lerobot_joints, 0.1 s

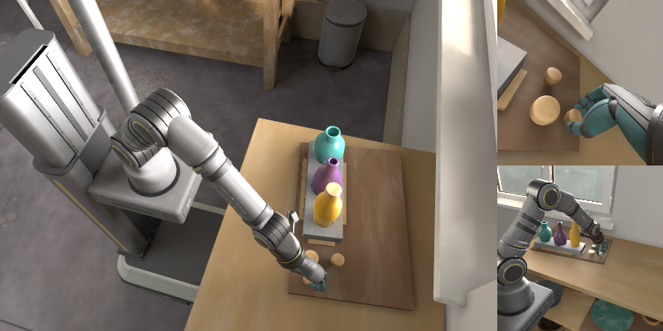R joints 22 30 2 103 2 10 -4, 546 -168 44, 0 0 -100, 94 -33 0, 22, tips 13 21 104, 18 56 105, 3 55 105. Torso joints 466. Base. Camera 498 -413 925, -18 50 -85, 96 28 -4
{"j1.pos": 22.4, "j2.pos": 29.6, "j3.pos": 1.9, "j4.pos": 103.4, "j5.pos": 2.0, "j6.pos": 10.1, "j7.pos": -3.7, "grip.pos": 27, "thumb_x.pos": 12.9, "thumb_y.pos": 21.1, "thumb_z.pos": 104.5, "index_x.pos": 17.5, "index_y.pos": 56.1, "index_z.pos": 105.3, "middle_x.pos": 3.1, "middle_y.pos": 54.7, "middle_z.pos": 105.1, "t1.pos": 466.3, "forward.pos": 0.0, "left.pos": 0.0, "turn_left.pos": 0.0}

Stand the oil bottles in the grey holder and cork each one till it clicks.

{"j1.pos": 22.4, "j2.pos": 29.6, "j3.pos": 1.9, "j4.pos": 103.3, "j5.pos": 2.0, "j6.pos": 10.1, "j7.pos": -3.7, "grip.pos": 7, "thumb_x.pos": 13.0, "thumb_y.pos": 29.9, "thumb_z.pos": 102.6, "index_x.pos": 17.6, "index_y.pos": 50.1, "index_z.pos": 104.3, "middle_x.pos": 4.1, "middle_y.pos": 51.7, "middle_z.pos": 104.1, "t1.pos": 466.3, "forward.pos": 0.1, "left.pos": 0.0, "turn_left.pos": 0.0}
